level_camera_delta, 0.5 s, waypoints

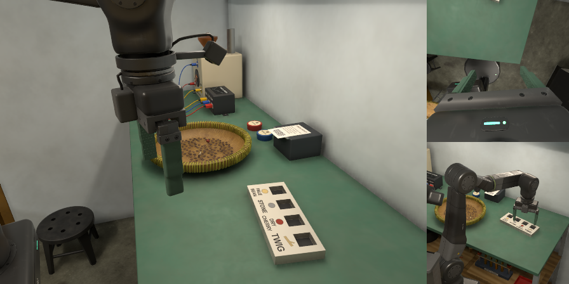R -82 204 371, 0 100 0, 45 0 -89, 100. Camera 467, -2 42 91, 100 5 0

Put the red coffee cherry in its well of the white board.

R510544664500561500417
